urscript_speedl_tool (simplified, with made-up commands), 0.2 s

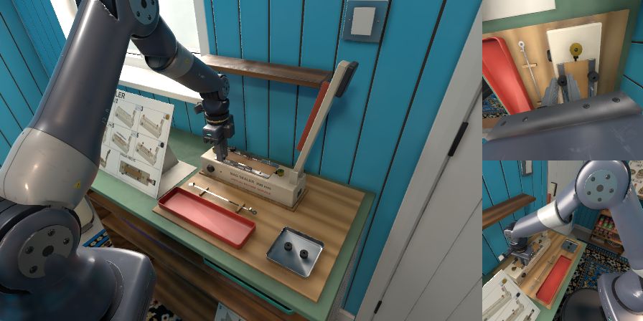R -89 495 715, 0 100 0, 42 0 91, 19. Base. Camera 600, -3 59 81, 100 6 0

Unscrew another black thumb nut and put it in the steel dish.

speedl(in_tool([0.000, 0.000, 0.000, 0.00, 0.00, -2.21]), a=5)
rq_move(220)
set_base([0.000, 0.000, 0.00])
